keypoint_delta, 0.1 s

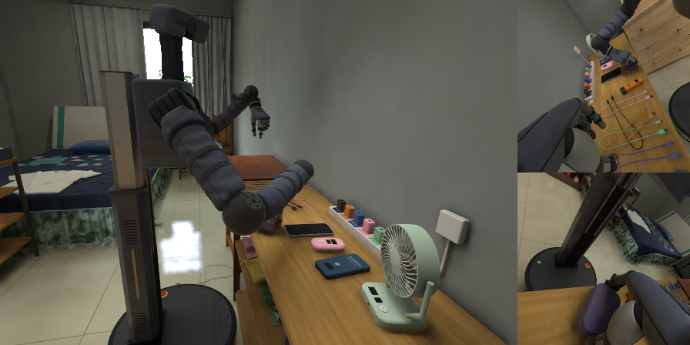R 42 408 808, 0 100 0, -88 -1 47, 72, tips 15 4 125, 23 91 126, 6 92 125, -10 42 56, -22 42 51. L -1 169 1247, 0 100 0, -48 0 87, 28, tips 15 -17 124, 15 -76 125, 7 -43 74, -10 -40 66, -21 -39 60. Base. Camera 442, 1 28 96, 100 -3 0

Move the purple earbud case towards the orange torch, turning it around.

R500504500487501506513501493t502532496i499483500m500482498r499500501l500500500 L500500500498500504502500496t500500500i500500500m500500500r500500500l500500500 B500500500
